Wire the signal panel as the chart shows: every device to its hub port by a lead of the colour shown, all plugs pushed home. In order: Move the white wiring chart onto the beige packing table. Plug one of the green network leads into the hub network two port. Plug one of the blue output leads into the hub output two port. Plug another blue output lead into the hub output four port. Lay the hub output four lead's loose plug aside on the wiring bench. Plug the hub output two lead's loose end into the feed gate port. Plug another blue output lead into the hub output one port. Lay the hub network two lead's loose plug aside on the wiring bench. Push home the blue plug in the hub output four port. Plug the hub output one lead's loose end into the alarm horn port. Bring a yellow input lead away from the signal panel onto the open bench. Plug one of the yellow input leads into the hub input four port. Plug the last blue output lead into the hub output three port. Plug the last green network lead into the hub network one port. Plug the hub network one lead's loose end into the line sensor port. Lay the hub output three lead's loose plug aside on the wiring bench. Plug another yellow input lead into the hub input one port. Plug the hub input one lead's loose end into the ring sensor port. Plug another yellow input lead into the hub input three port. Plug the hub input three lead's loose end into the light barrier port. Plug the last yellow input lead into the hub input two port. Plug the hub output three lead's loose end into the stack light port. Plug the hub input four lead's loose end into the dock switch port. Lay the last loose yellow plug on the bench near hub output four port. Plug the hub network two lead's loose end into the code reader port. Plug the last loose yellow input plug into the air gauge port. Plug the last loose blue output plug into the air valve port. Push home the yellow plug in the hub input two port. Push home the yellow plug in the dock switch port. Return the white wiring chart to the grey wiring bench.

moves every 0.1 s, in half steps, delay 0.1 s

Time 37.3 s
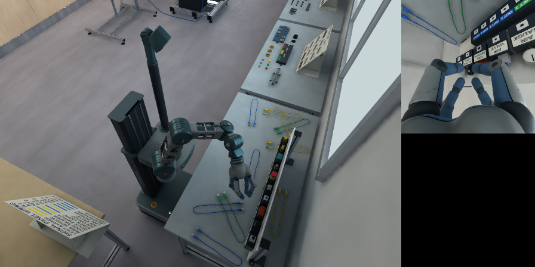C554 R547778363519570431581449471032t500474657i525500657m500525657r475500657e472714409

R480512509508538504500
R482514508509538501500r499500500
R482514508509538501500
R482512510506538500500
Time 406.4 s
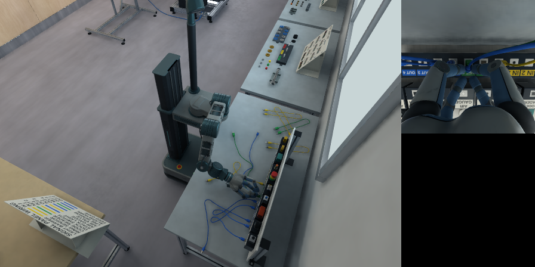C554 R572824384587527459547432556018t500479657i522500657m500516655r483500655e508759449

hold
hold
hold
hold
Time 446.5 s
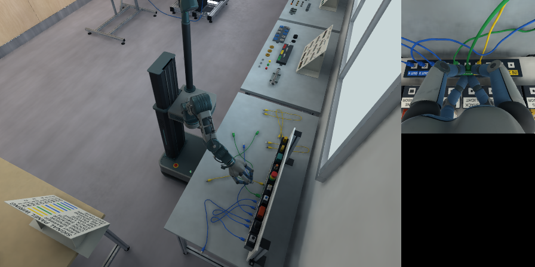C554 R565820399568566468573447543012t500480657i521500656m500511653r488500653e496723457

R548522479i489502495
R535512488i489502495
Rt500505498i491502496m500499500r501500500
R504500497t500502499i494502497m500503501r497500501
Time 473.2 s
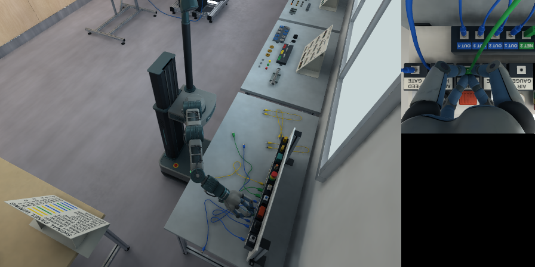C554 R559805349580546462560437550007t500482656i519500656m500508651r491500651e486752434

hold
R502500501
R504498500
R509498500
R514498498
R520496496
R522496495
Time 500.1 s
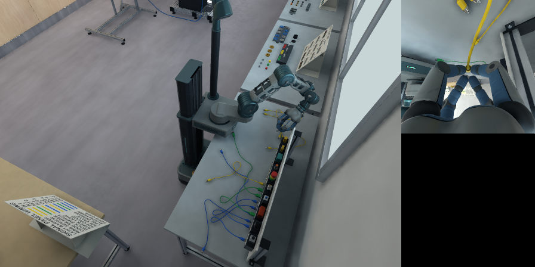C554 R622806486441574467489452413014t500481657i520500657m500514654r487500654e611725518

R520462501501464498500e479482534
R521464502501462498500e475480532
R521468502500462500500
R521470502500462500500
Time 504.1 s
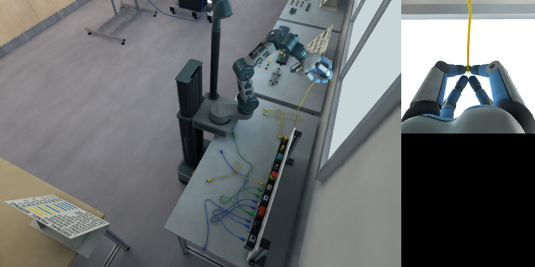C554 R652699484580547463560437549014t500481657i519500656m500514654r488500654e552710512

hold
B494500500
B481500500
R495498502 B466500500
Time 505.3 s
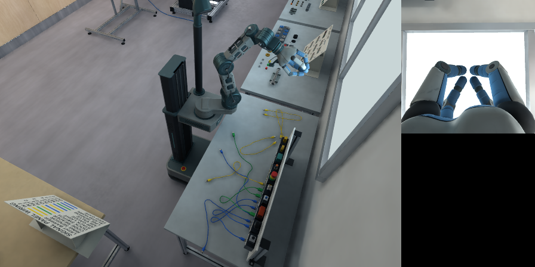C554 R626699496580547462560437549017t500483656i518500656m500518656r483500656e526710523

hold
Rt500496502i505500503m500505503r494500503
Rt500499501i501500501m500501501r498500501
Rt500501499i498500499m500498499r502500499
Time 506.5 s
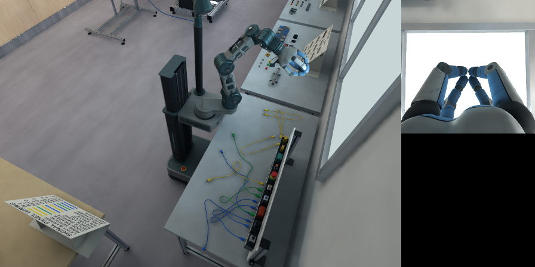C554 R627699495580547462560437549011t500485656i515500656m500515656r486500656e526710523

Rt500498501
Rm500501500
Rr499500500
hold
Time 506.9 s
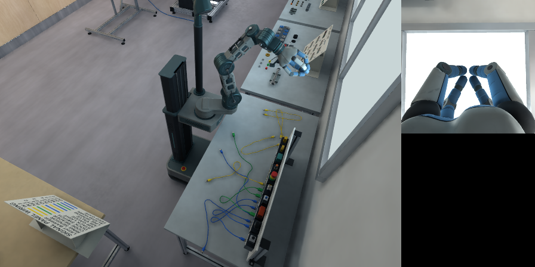C554 R627699495580547462560437549015t500483657i517500658m500517658r484500658e526710523

hold
hold
hold
hold
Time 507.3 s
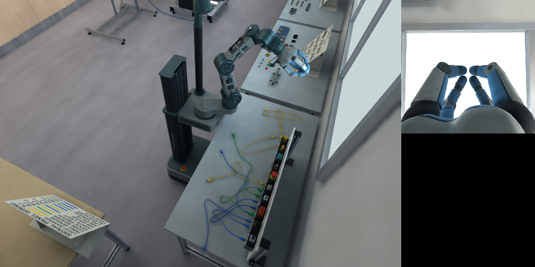C554 R627699495580547462560437549015t500483657i517500658m500517657r483500658e526710523

hold
hold
hold
hold
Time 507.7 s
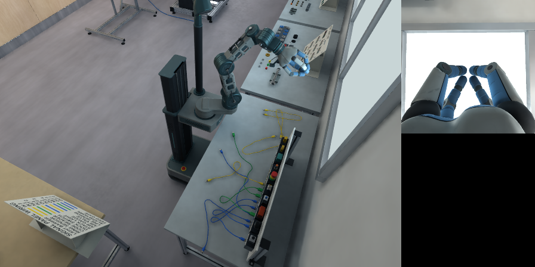C554 R627699495580547462560437549015t500483657i517500658m500517657r483500658e526710523

hold
hold
hold
hold
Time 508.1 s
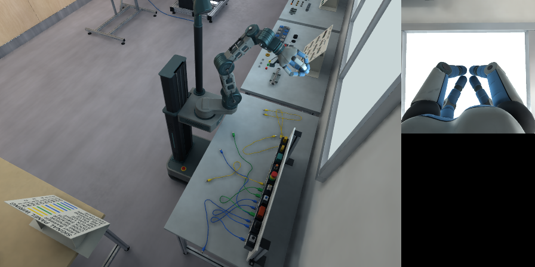C554 R627699495580547462560437549015t500483657i517500658m500517657r483500658e526710523

hold
hold
hold
hold
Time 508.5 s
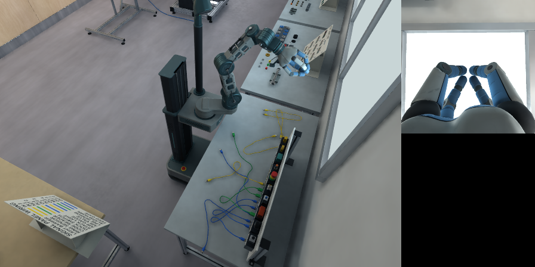C554 R627699495580547462560437549015t500483657i517500658m500517657r483500658e526710523

hold
hold
hold
hold
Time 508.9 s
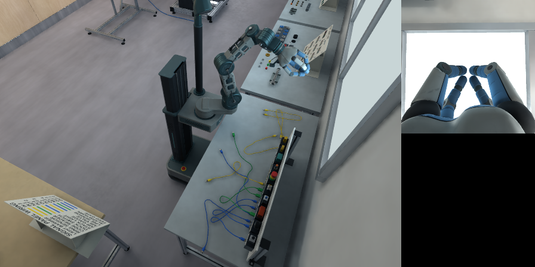C554 R627699495580547462560437549015t500483657i517500658m500517657r483500658e526710523

hold
hold
hold
hold
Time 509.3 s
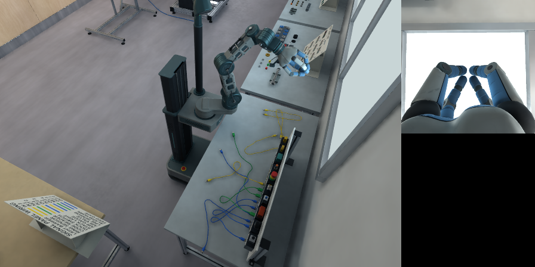C554 R627699495580547462560437549015t500483657i517500658m500517657r483500658e526710523

hold
hold
hold
hold
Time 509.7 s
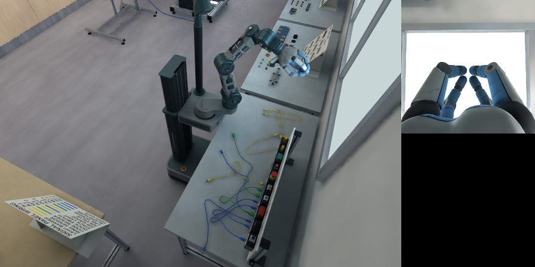C554 R627699495580547462560437549015t500483657i517500658m500517657r483500658e526710523

hold
hold
hold
hold
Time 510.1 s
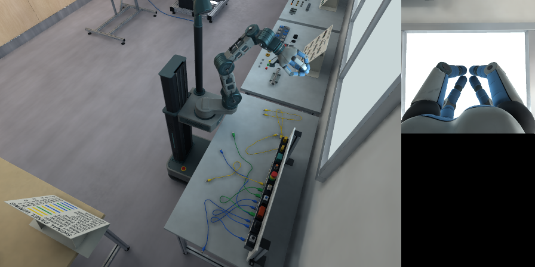C554 R627699495580547462560437549015t500483657i517500658m500517657r483500658e526710523

hold
hold
hold
hold
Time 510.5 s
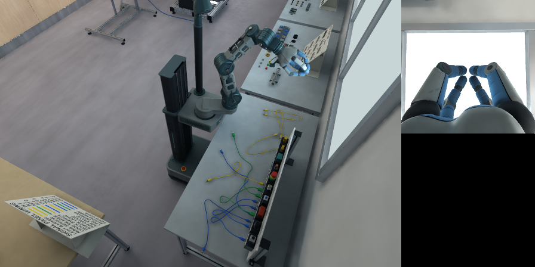C554 R627699495580547462560437549015t500483657i517500658m500517657r483500658e526710523

hold
hold
hold
hold
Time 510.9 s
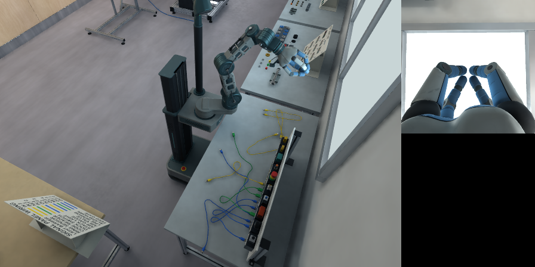C554 R627699495580547462560437549015t500483657i517500658m500517657r483500658e526710523

hold
hold
hold
hold
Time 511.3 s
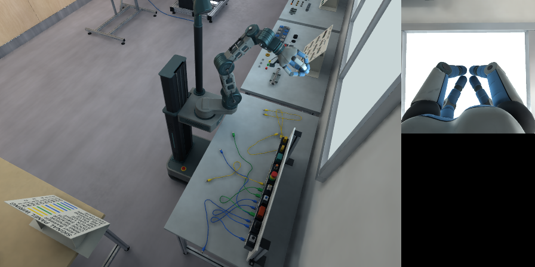C554 R627699495580547462560437549015t500483657i517500658m500517657r483500658e526710523

hold
hold
hold
hold
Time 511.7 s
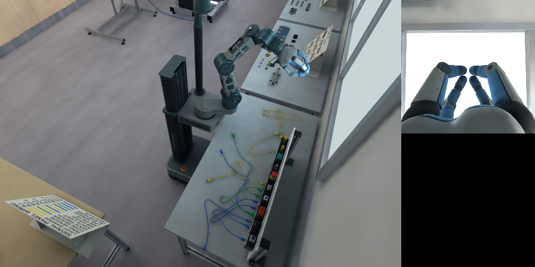C554 R627699495580547462560437549015t500483657i517500658m500517657r483500658e526710523

hold
hold
hold
hold
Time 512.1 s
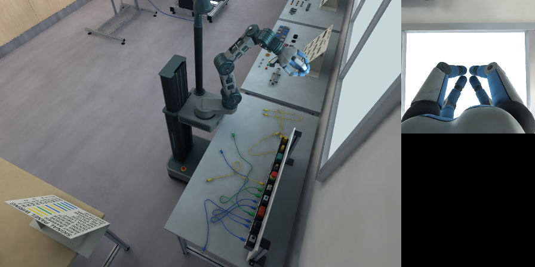C554 R627699495580547462560437549015t500483657i517500658m500517657r483500658e526710523

hold
hold
hold
hold
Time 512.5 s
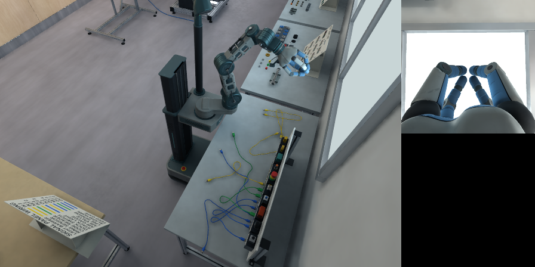C554 R627699495580547462560437549015t500483657i517500658m500517657r483500658e526710523

hold
hold
hold
hold
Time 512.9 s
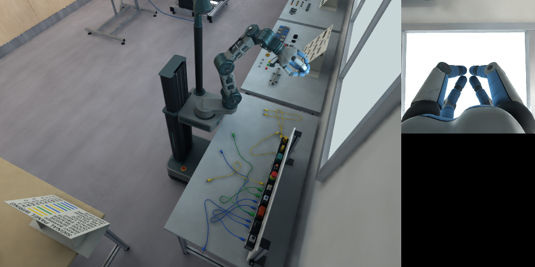C554 R627699495580547462560437549015t500483657i517500658m500517657r483500658e526710523

hold
hold
hold
hold
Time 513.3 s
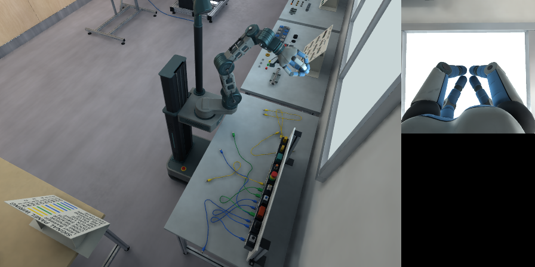C554 R627699495580547462560437549015t500483657i517500658m500517657r483500658e526710523

hold
hold
hold
hold
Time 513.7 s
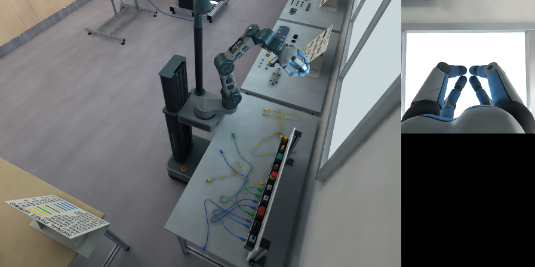C554 R627699495580547462560437549015t500483657i517500658m500517657r483500658e526710523

hold
hold
hold
hold
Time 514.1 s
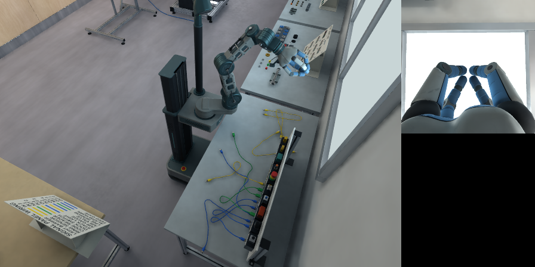C554 R627699495580547462560437549015t500483657i517500658m500517657r483500658e526710523

hold
hold
hold
hold
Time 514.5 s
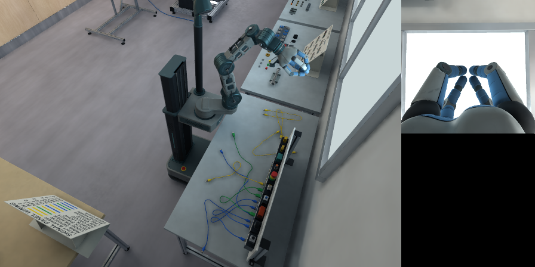C554 R627699495580547462560437549015t500483657i517500658m500517657r483500658e526710523

hold
hold
hold
hold
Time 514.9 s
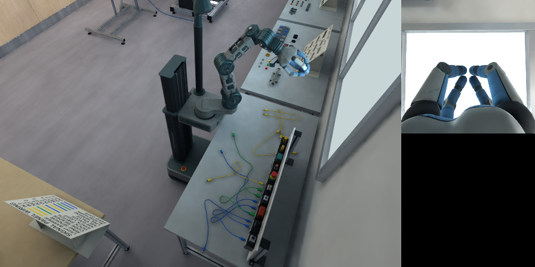C554 R627699495580547462560437549015t500483657i517500658m500517657r483500658e526710523

hold
hold
hold
hold
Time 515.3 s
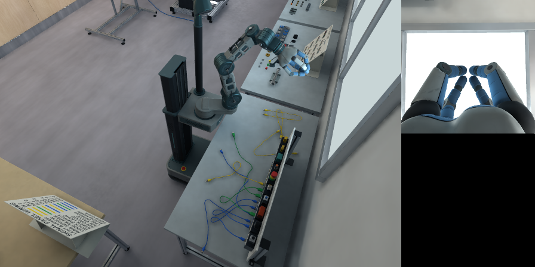C554 R627699495580547462560437549015t500483657i517500658m500517657r483500658e526710523

hold
hold
hold
hold
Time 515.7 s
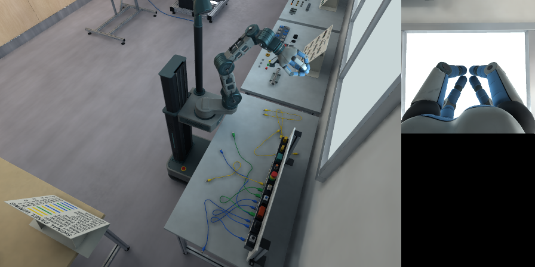C554 R627699495580547462560437549015t500483657i517500658m500517657r483500658e526710523

hold
hold
hold
hold
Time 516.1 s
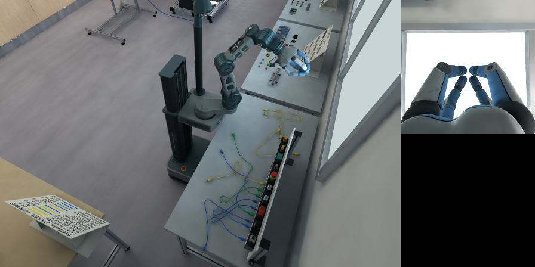C554 R627699495580547462560437549015t500483657i517500658m500517657r483500658e526710523

hold
hold
hold
hold
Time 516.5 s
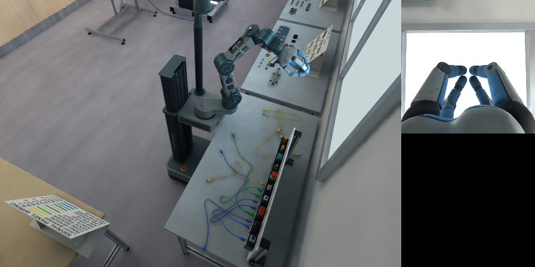C554 R627699495580547462560437549015t500483657i517500658m500517657r483500658e526710523

hold
hold
hold
hold
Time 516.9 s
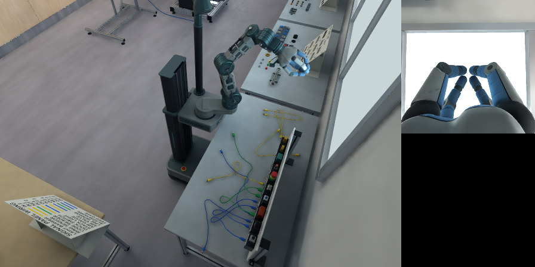C554 R627699495580547462560437549015t500483657i517500658m500517657r483500658e526710523

hold
hold
hold
hold
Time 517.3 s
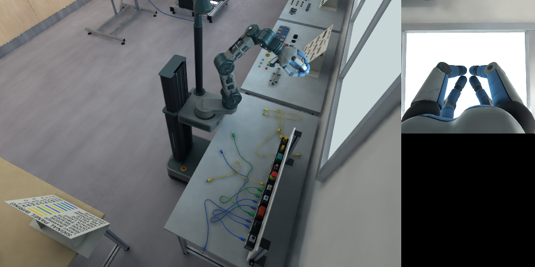C554 R627699495580547462560437549015t500483657i517500658m500517657r483500658e526710523

hold
hold
hold
hold
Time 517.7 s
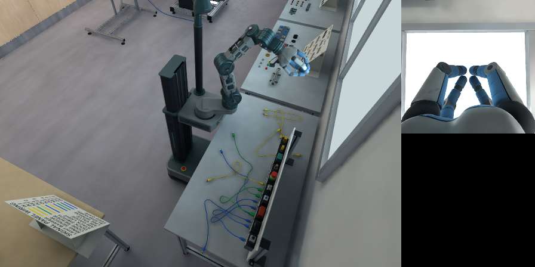C554 R627699495580547462560437549015t500483657i517500658m500517657r483500658e526710523

hold
hold
R500504500500498500500t500499500i501500500m500501500r499500500
R502526501501488503500t500491500i509500500m500509500r491500500
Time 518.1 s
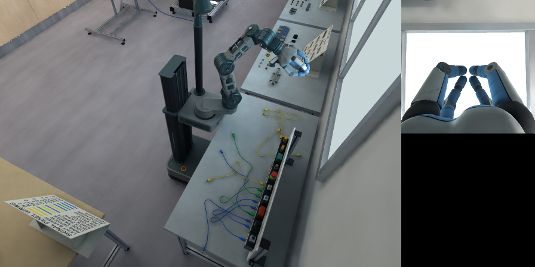C554 R627699495580547462560437549015t500483657i517500658m500517657r483500658e526710523

R504554502504478506500i509500500
R504580502505472509500
R504598506502468510500
R502606510502468510500
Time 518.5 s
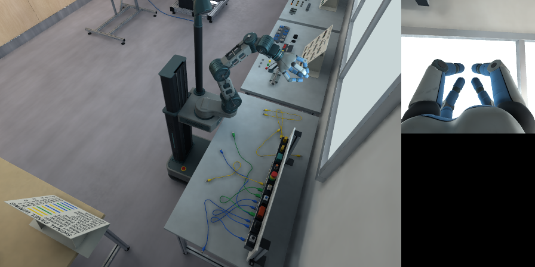C554 R628709496582550473556439556031t500475657i525500658m500525657r476500658e518712510

R501608512504468511500
R500608513504468511500
R500610513502470510500
R500608513503470508500
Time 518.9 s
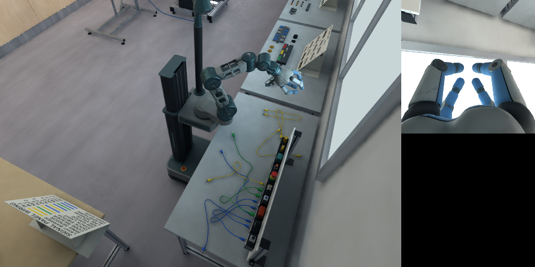C554 R629732498582556491547442567033t500474657i526500658m500526657r474500658e507713496

R503608512502470510500
R504608511502472510500
R505608512500474509500
R505608512501474507500
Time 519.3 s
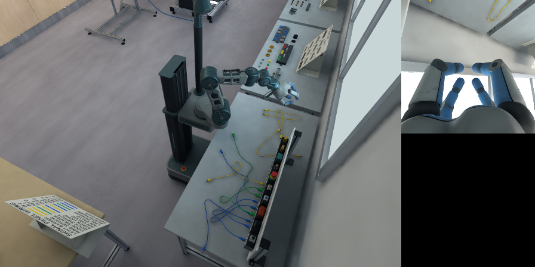C554 R630755501578562507537445575033t500474657i526500658m500526657r474500658e507710495

R504608511501474507500
R503608508498474508500
R505608509497474507500
R505608512498474508500
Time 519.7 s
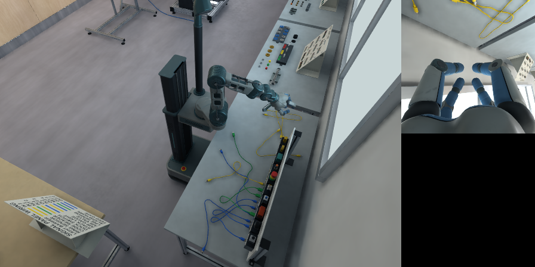C554 R630778504572566521525447581033t500474657i526500658m500526657r474500658e518708494

R504606511498476508500
R505606509497476507500
R505606509497476507500
R505606509497474507500
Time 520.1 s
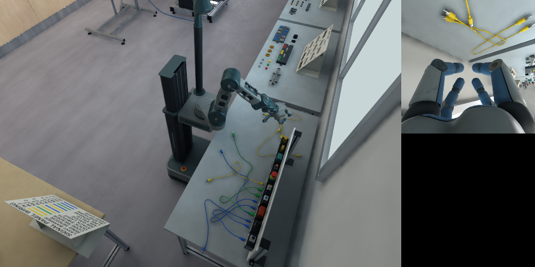C554 R631801507563570532513450586033t500474657i526500658m500526657r474500658e536710489

R503604508496476505500
R502594505496484503500
R500578504498490504500
R501544503
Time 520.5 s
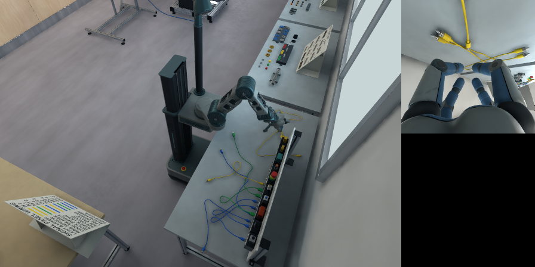C554 R632823509555574540500452588033t500474657i526500658m500526657r474500658e555718483

R500516500
hold
hold
R504514502507500490500
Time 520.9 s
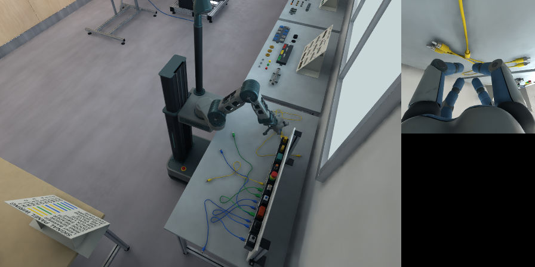C554 R632829509553574541499452588033t500474657i526500658m500526657r474500658e560722482

R503528504514500480500
R503534499516500477500
R501532498515500478500
R500530500511502486500
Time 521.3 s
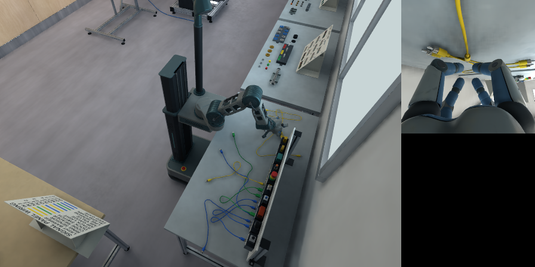C554 R633834509560565546493447584033t500474657i526500658m500526657r474500658e564729476

R500524500
R500516500
R500510500t500505500i495500500m500496500r505500500
R498508499
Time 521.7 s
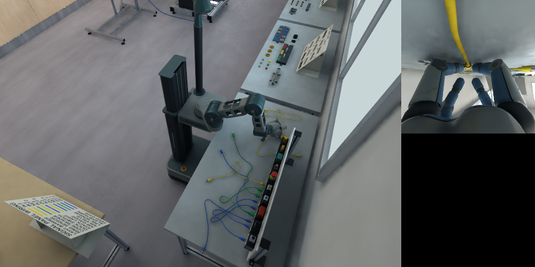C554 R633839510565559549490443582033t500474657i526500658m500526657r474500658e568737472

R498506499t500505500i495500500m500496500r505500500
R498506499t500505500i494500500m500495500r506500500
R499506497t500501500i499500500
Rt500501500i499500500m500499500r501500500
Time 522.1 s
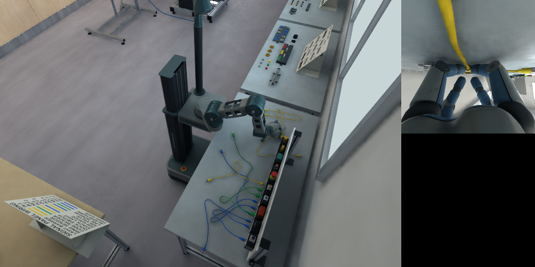C554 R633840509565558549490443581023t500480658i520500658m500521657r480500658e568738471

R498504499t500504498i494500497m500497498r504500497
Rt500505497i492500496m500495497r506500496
hold
hold
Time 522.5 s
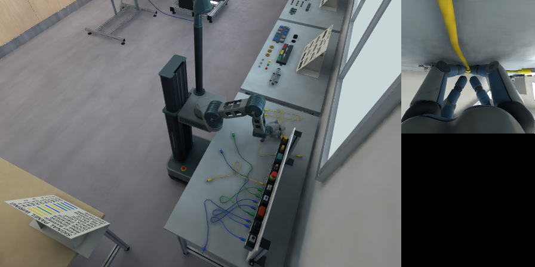C554 R633840509565558549490443581018t500481657i519500657m500517656r485500656e568738471

hold
hold
R500496500
R498488499
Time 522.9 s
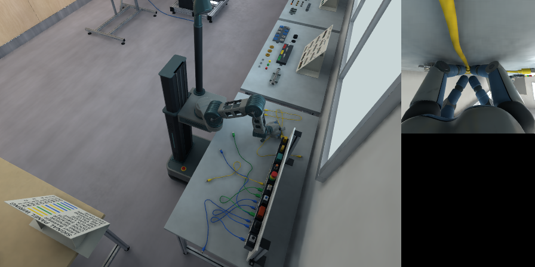C554 R633840509565558549490443581015t500481657i519500657m500515654r488500654e568738471

R493474501t500504499i494500498m500501500r499500501
R486462502t500502499i496500498m500503501r497500501
R472444498
R457430492500502500500m500502501r498500501
